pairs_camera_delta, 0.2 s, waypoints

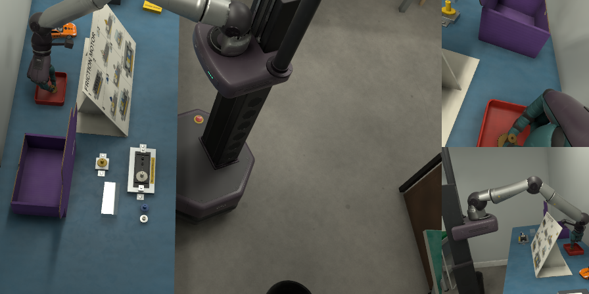R -596 -214 1946, 5 42 91, -28 88 -39, 0, tips 16 36 125, 16 57 125, 7 44 63, -10 42 56, -22 41 51. Base. Camera 1730, 20 -47 -86

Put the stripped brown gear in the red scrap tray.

position x=-2 y=+4 z=+5 rotation rx=+0.1 ry=-0.1 rz=+0.1 thumb thumb_x=+1 thumb_y=+11 thumb_z=-3 index index_x=+2 index_y=-11 index_z=-4 middle middle_x=+0 middle_y=+0 middle_z=+0 ring ring_x=+0 ring_y=+0 ring_z=+0 little little_x=+0 little_y=+0 little_z=+0 | base forward=+0 left=+0 turn_left=+0.0
